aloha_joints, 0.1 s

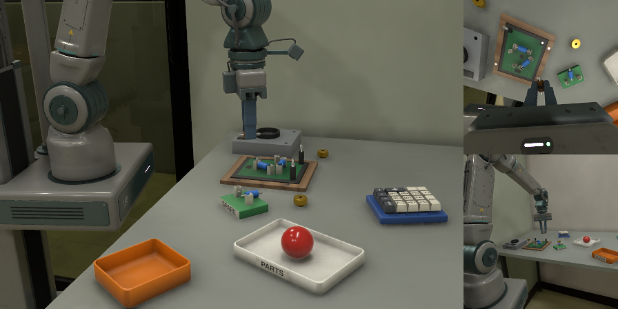R joints 7 11 -18 112 4 57 -39, 453 -160 111, 1 0 -100, 23 -97 0, 13. Torso joints 335. Camera 511 -1092 396, -9 94 -33, 100 9 -3
[0.115, 0.194, -0.307, 1.957, 0.074, 0.991, -0.684, 0.11, 0.335]

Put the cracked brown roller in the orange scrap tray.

[0.205, 0.211, -0.350, 1.939, 0.087, 1.000, -0.780, 0.10, 0.335]
